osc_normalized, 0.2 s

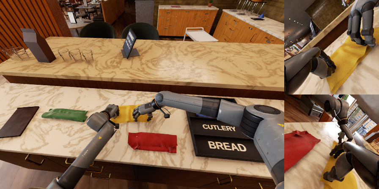R 515 45 23, -3 15 -99, -12 98 15, 60, tips 17 9 124, 27 84 125, 6 85 124, -16 85 121. L 534 216 16, 26 -1 -97, -96 8 -26, 0, tips 16 -44 122, 24 -51 125, 6 -49 124, -13 -48 121. Base. Head 6 46. Camera 129 8 643, 69 7 -72, 10 -100 0

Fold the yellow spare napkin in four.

[0.004, -0.003, 0.001, 0.000, 0.000, 0.000, -0.23, 0.000, 0.000, 0.000, 0.000, 0.000, 0.000, 0.000, 0.000, 0.000, 0.000, 0.000, 0.000, 0.000, 0.000, 0.000, 0.000, 0.000, 0.000, 1.00, 0.000, 0.000, 0.000, 0.000, 0.000, 0.000, 0.000, 0.000, 0.000, 0.000, 0.000, 0.000, 0.000, 0.000, 0.000, 0.000, 0.000]
